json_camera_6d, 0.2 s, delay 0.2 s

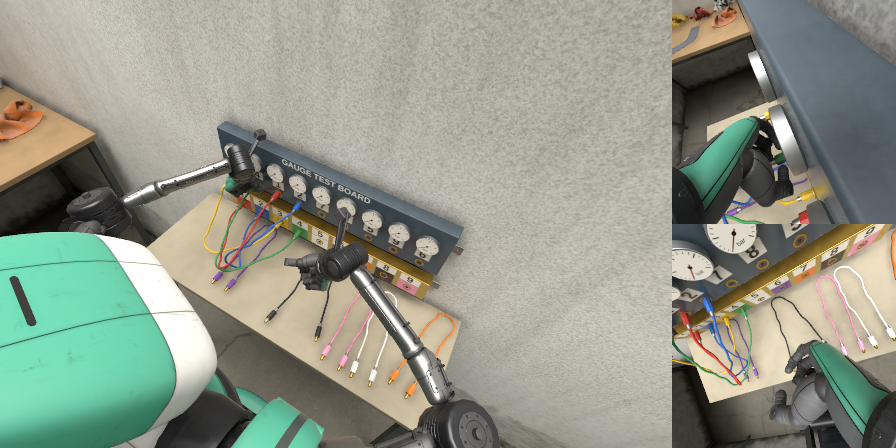R -105 102 813, -89 8 44, 44 32 84, 16, tips 17 25 106, 17 68 107, 6 43 74, -10 40 66, -22 39 59. L -247 -103 1032, 34 44 83, 85 23 -47, 13, tips 13 -29 105, 17 -68 108, 6 -44 65, -10 -42 57, -22 -41 52. Base. Camera 967, 8 -63 -77
{"right": {"position": [-0.105, 0.102, 0.813], "rotation": [0.074, -0.945, 0.318, 0.443, 0.317, 0.838], "gripper": 0.016, "thumb": [0.017, 0.025, 0.106], "index": [0.017, 0.068, 0.107], "middle": [0.006, 0.043, 0.074], "ring": [-0.010, 0.040, 0.066], "little": [-0.022, 0.039, 0.059]}, "left": {"position": [-0.247, -0.103, 1.032], "rotation": [0.399, -0.866, 0.301, 0.853, 0.230, -0.468], "gripper": 0.013, "thumb": [0.013, -0.029, 0.105], "index": [0.017, -0.068, 0.108], "middle": [0.006, -0.044, 0.065], "ring": [-0.010, -0.042, 0.057], "little": [-0.022, -0.041, 0.052]}, "base": [0.000, 0.000, 0.000]}

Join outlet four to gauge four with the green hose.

{"right": {"position": [-0.105, 0.102, 0.813], "rotation": [0.074, -0.945, 0.318, 0.444, 0.317, 0.838], "gripper": 0.016, "thumb": [0.018, 0.025, 0.106], "index": [0.017, 0.068, 0.107], "middle": [0.006, 0.043, 0.074], "ring": [-0.010, 0.041, 0.067], "little": [-0.022, 0.039, 0.059]}, "left": {"position": [-0.256, -0.091, 1.020], "rotation": [0.399, -0.866, 0.303, 0.854, 0.230, -0.467], "gripper": 0.016, "thumb": [0.017, -0.025, 0.106], "index": [0.017, -0.068, 0.108], "middle": [0.006, -0.044, 0.074], "ring": [-0.010, -0.040, 0.064], "little": [-0.021, -0.039, 0.058]}, "base": [0.000, 0.000, 0.000]}
